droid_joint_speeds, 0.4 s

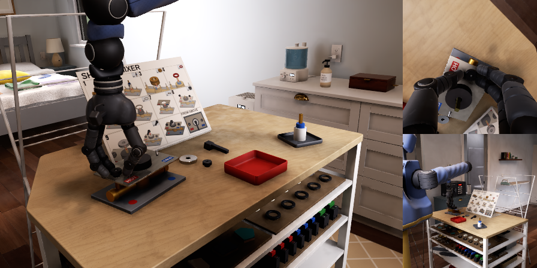R joints 98 0 -111 77 -70 12 150, 788 179 89, 3 1 -100, 95 31 3, 26, tips 0 -25 176, 15 24 178, -15 23 178. Torso joints 743. Camera 233 694 420, 50 -80 -33, -85 -52 -4

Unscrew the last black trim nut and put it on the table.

[0.00, 0.00, 0.00, 0.01, 0.00, 0.00, 0.00, 0.86, 0.000, 0.012, 0.002, 0.000, -0.013, 0.000, 0.000, -0.010, 0.003, 0.000]
